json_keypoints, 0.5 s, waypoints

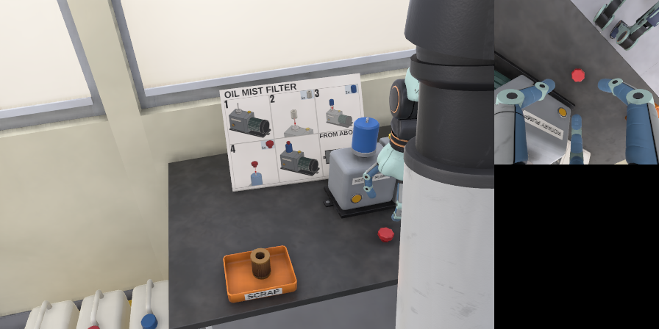R 369 -104 865, 3 0 -100, -9 100 -1, 75, tips 0 -46 146, 40 22 147, -39 22 147. Base. Camera -129 333 1408, 80 -18 -57, -28 -96 -8
{"arm": {"points": [366.0, -103.0, 985.2, 373.3, -150.9, 865.6, 365.1, -56.2, 865.0], "thumb": [0.0, -45.9, 146.5], "index": [39.7, 22.3, 146.6], "middle": [-39.0, 22.4, 146.7]}, "base": [0.0, 0.0, 0.000]}

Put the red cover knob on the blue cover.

{"arm": {"points": [368.0, -102.9, 946.1, 377.0, -150.0, 826.2, 359.3, -56.1, 826.0], "thumb": [0.0, -45.7, 146.5], "index": [40.1, 22.6, 146.6], "middle": [-39.7, 22.3, 146.7]}, "base": [0.0, 0.2, 0.000]}
